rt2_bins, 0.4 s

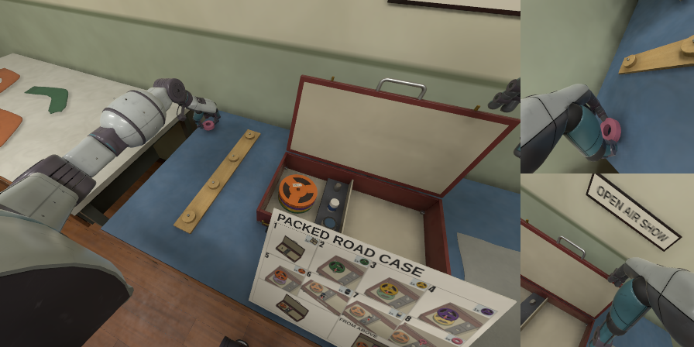R 637 -274 416, 0 0 -100, 100 0 0, 119, tips 21 -14 152, 30 130 154, 6 130 155. L 798 564 37, 17 22 -96, -79 61 0, 27, tips 21 -26 153, 22 -91 155, 9 -55 86. Base. Head 23 52. Camera 176 30 653, 57 24 -79, 40 -92 0

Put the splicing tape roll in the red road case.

0 128 128 128 128 128 128 0 128 128 128 128 128 128 128 128 128 109 77 162 128 129 130 230 129 132 129 127 124 130 128 128 125 128 128 128 128 128
